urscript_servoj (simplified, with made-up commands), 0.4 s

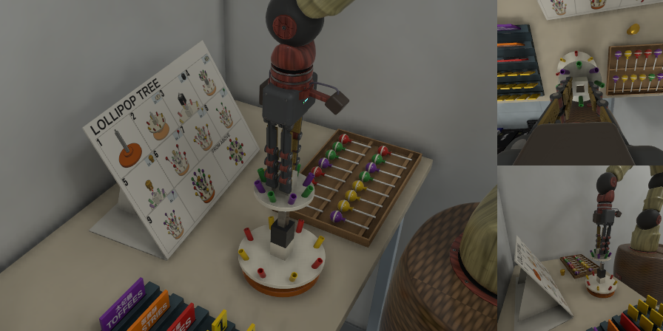R joints -15 -15 35 117 -1 43 6, 397 97 218, 2 -1 -100, 17 -99 1, 31. Torso joints 244. Base. Camera -51 712 788, 53 -61 -59, -76 -65 0
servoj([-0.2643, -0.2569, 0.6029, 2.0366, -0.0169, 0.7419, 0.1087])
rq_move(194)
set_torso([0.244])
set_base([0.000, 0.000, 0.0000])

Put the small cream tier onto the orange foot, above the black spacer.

servoj([-0.2849, -0.2395, 0.6370, 2.0494, 0.0002, 0.6814, 0.1158])
rq_move(206)
set_base([0.000, 0.000, 0.0001])
